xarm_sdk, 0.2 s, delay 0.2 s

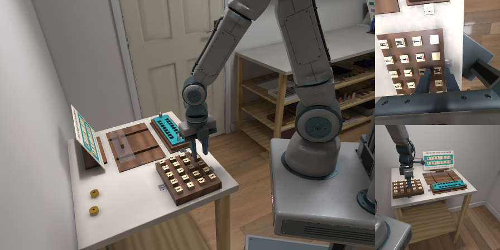R 403 15 80, 0 -1 -100, -80 -60 1, 28. Base. Camera 243 714 615, 23 -83 -51, -97 -22 -8
arm.set_servo_cartesian([402.6, 14.7, 80.4, 179.7, -0.2, -53.4])
arm.set_gripper_position(220)
base.move(0.0, 0.0, 0.0)

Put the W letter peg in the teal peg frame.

arm.set_servo_cartesian([397.4, 21.7, 67.4, 179.7, 0.1, -53.3])
